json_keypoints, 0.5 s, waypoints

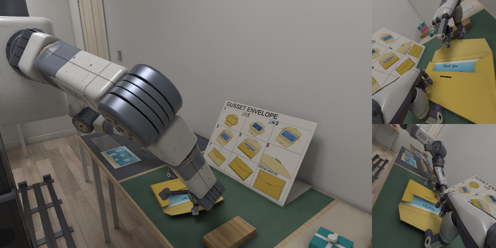R 399 -339 42, 16 30 -94, 46 82 34, 40, tips 15 9 114, 15 83 114, 6 44 75, -9 40 66, -21 39 60. L 468 -185 13, 5 -9 -99, -52 85 -10, 37, tips 14 -11 113, 15 -82 114, 6 -44 74, -10 -40 66, -21 -39 60. Base. Camera -2 -882 547, 54 77 -34, 81 -58 -2
{"right": {"points": [379.6, -374.6, 155.0, 385.4, -363.6, 32.0, 412.7, -314.6, 52.0], "thumb": [15.4, 8.8, 114.2], "index": [15.1, 83.1, 114.2], "middle": [6.1, 43.6, 74.7], "ring": [-9.5, 40.2, 66.2], "little": [-20.9, 39.0, 59.9]}, "left": {"points": [461.3, -174.1, 132.0, 452.9, -160.5, 9.7, 482.7, -208.8, 15.6], "thumb": [14.4, -10.8, 113.1], "index": [14.8, -82.1, 114.1], "middle": [6.0, -43.6, 74.2], "ring": [-9.6, -39.9, 66.5], "little": [-21.3, -38.8, 59.7]}, "base": [0.0, 0.0, 0.000]}

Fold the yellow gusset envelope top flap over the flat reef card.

{"right": {"points": [387.7, -339.3, 186.5, 394.3, -326.5, 64.1, 419.9, -280.4, 83.1], "thumb": [15.3, 12.6, 112.7], "index": [15.0, 83.0, 114.2], "middle": [6.1, 43.6, 74.8], "ring": [-9.5, 40.2, 66.1], "little": [-21.1, 39.0, 59.4]}, "left": {"points": [461.3, -174.9, 130.8, 452.6, -161.0, 8.5, 482.5, -209.5, 14.3], "thumb": [16.0, -10.6, 113.2], "index": [14.9, -83.0, 113.9], "middle": [6.0, -43.5, 74.1], "ring": [-9.7, -40.1, 66.2], "little": [-21.2, -39.3, 60.4]}, "base": [0.0, -0.1, 0.000]}
